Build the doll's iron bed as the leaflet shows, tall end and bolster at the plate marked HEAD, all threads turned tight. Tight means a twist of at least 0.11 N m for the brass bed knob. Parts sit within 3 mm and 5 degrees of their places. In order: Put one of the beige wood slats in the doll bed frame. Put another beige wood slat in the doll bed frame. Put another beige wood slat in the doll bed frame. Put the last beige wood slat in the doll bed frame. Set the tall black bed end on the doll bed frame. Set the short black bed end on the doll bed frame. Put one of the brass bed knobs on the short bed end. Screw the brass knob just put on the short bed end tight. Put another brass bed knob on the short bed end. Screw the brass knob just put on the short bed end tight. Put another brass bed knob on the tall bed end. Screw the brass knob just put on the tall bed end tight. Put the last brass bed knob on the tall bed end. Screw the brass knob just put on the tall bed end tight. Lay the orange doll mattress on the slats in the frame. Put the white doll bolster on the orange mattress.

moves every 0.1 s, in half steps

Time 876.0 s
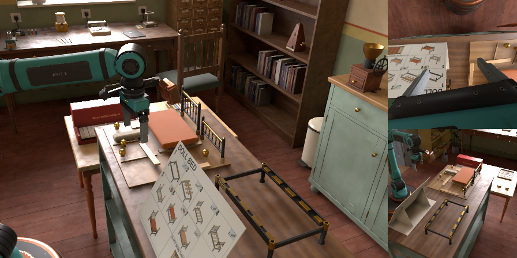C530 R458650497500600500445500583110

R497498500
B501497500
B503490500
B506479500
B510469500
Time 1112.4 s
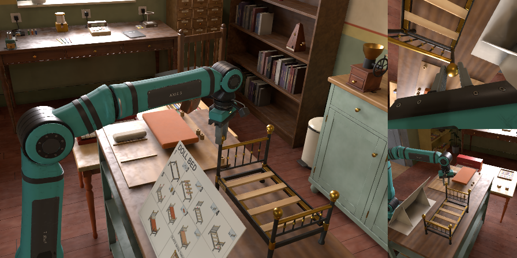C530 R527668519500600500449500414026

hold
R497498500500504500500
R497498500500526500500
R499498498500554500500
R499498498500586500500
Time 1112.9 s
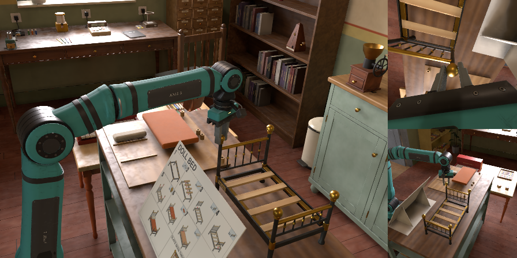C530 R527668519500600500431500427026

R499498498500606500500
R497498500500618500500
R497498500500622500500
R499498498500622500500
R499498498500622500500
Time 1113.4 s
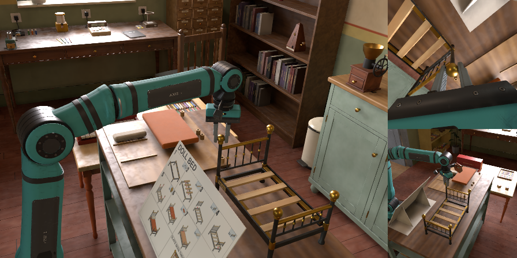C530 R527668519500600500401500513026

R499498498500622500500
R497498500500624500500
R497498500500624500500
R497498500500622500500
R497498500502622499500
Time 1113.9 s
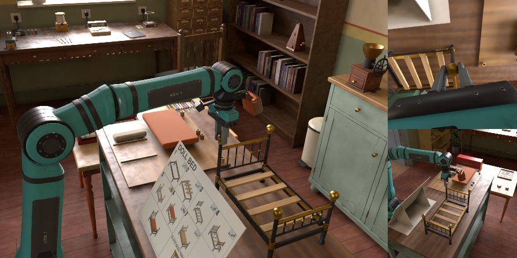C530 R527668519500600500456500590026

R497498500502622499500
R499498498500622500500
R499498498500622500500
R497498500500624500500
R497498500500624500500
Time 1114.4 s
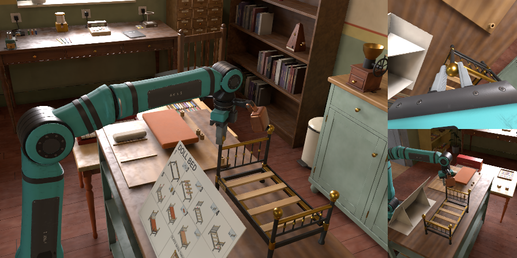C530 R527668519500600500551500586026

R497498500500622500500
R499498498500622500500
R499498498500622500500
R499498498500624500500
R497496500500622500500
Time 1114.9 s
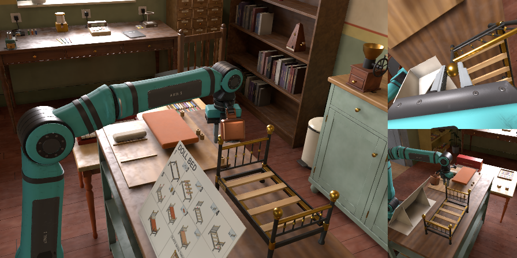C530 R527668519500600500600500506026

R497496500500620500500
R497496500500606500500
R499496498500584500500
R499496498500550500500
R499496498500522500500
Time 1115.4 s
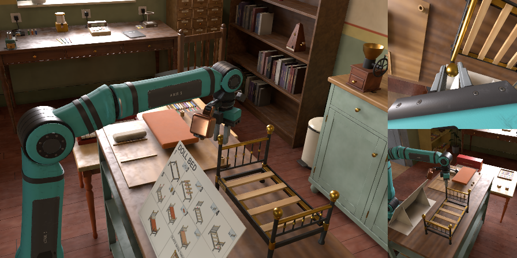C530 R527668519500600500583500444026

hold
hold
hold
R499496498502500499510
hold
hold
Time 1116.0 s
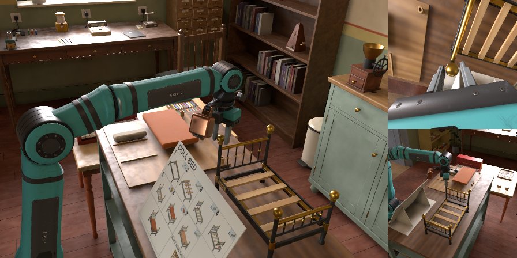C530 R527668519500600500581500442036

hold
R497500500500486500500
R497498500500462500500
R497498500500430500500
R499498498499402498500
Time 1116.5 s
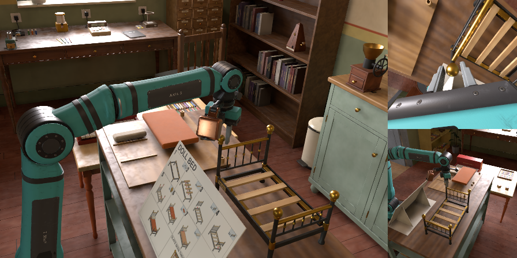C530 R527668519500600501595500468036

R499498498499386498500
R499498498499380498500
R497498500500378500500
R497498500500376500500
R497496500500376500500
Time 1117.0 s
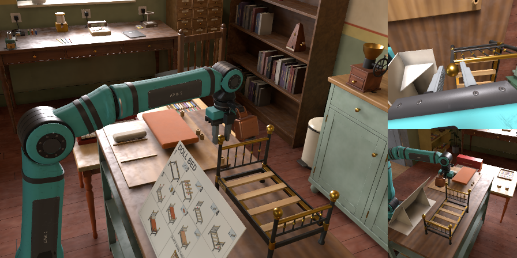C530 R527668519500600500580500560036

R499496498502378499500
R499498498502378499500
R499498498502378499500
R497498500499378498500
R497498500500378500500
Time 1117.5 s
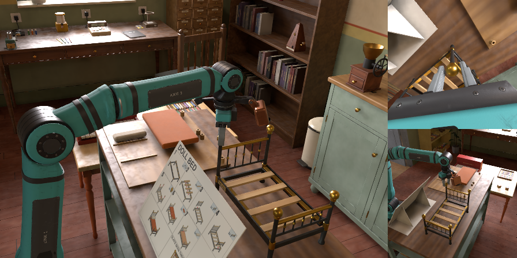C530 R527668519500600500495500600036

R497498500500378500500
R499498498502378499500
R499496498502376499500
R499496498500376500500
R499498498500378500500
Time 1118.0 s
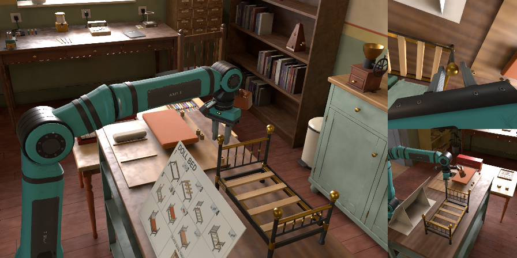C530 R527668519500600500414501551036

R499498498500378500500
R499498498501378502500
R499498498501378502500
R499498498500378500500
R497498500500378500500
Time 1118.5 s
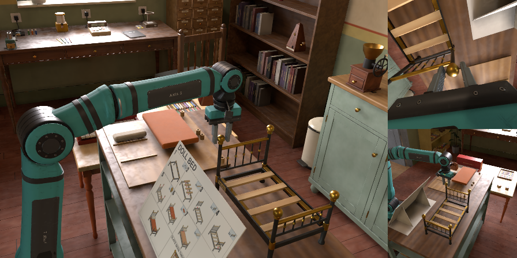C530 R527668519500600500410501457036

R497496500500386500500
R500498500498402501500
R499498498500432500500
R499498498500464500500
hold
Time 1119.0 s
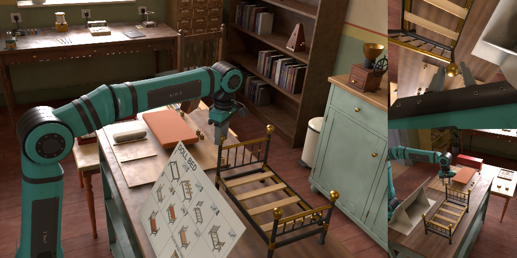C530 R527668519500600501449501414036

hold
hold
R497498500500502500464
hold
hold
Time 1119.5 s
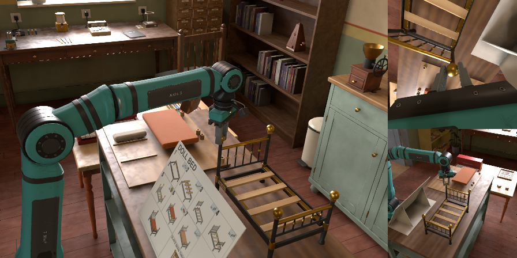C530 R527668519500600500448500414026

hold
R499498498500514500500
R499498498500538500500
R499498498500568500500
R499498498500594500500
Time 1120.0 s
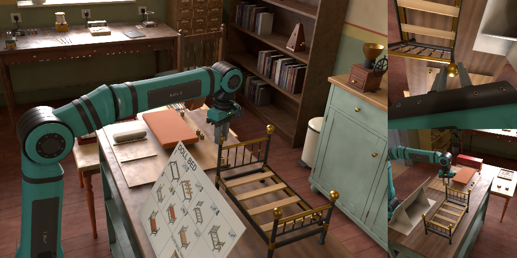C530 R527668519500600500426500433026

R497498500500612500500
R497498500500618500500
R497498500500620500500
R499498498500620500500
R499498498500620500500
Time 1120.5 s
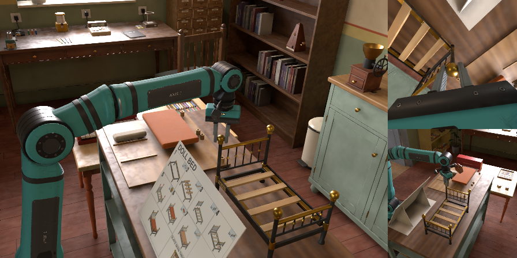C530 R527668519500600500402500520026

R499498498500620500500
R497498500500620500500
R497496500500620500500
R497496500500620500500
R499496498500620500500
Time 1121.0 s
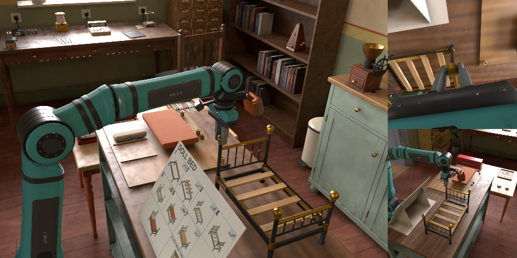C530 R527668519500600500452500588026

R499496498502620499500
R497496500502620499500
R497496500500620500500
R497496500500620500500
R497496500500620500500
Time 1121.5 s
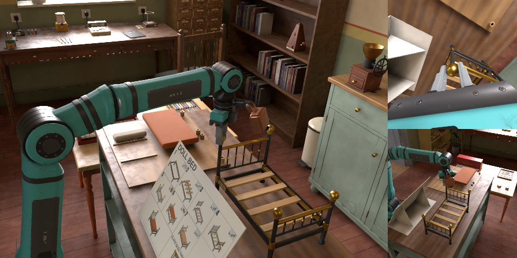C530 R527668519500600500545500590026

R497496500500620500500
R500496500500620500500
R499496498500620500500
R499496498500620500500
R499496498500622500500
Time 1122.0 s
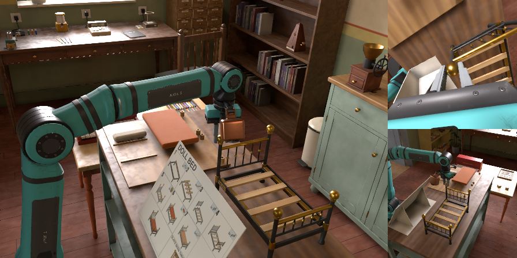C530 R527668519500600500600500506027

R497496500500614500500
R498498501500596500500
R500498500500568500500
R499498498
R499498498500514500500
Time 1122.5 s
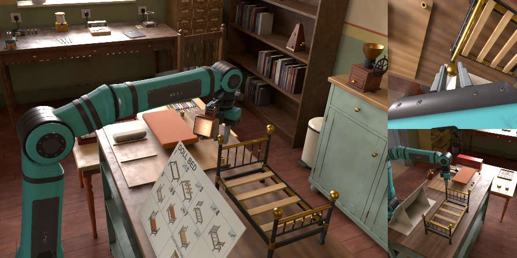C530 R527668519500600500587500451026

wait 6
R499500498
hold
hold
R499500498500506500500
R499500498500512500500
R499500498500516500500
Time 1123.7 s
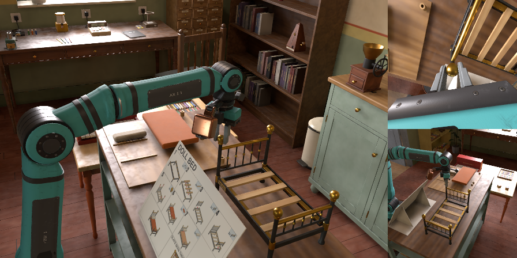C530 R527668519500600500585500447026

R499500498500516500500
R499500498500512500500
hold
hold
hold
R499498498502502499515
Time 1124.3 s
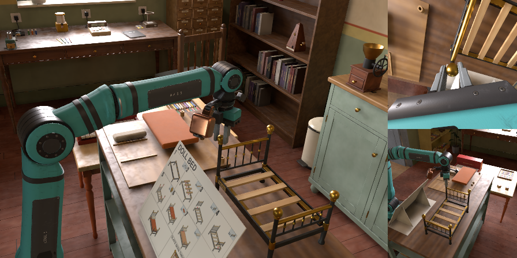C530 R527668519500600500582500442026

hold
hold
R497498500500502500500
hold
hold
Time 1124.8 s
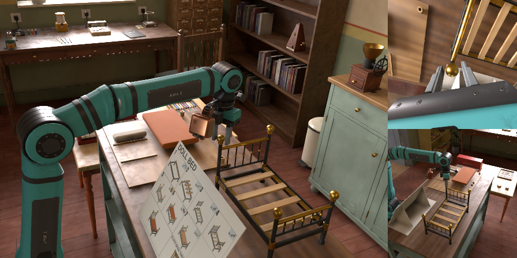C530 R527668519500600500581500441041

hold
R499486498
R499472498
R496454501500498500500
R492444506502490499500
R480450522503470495500
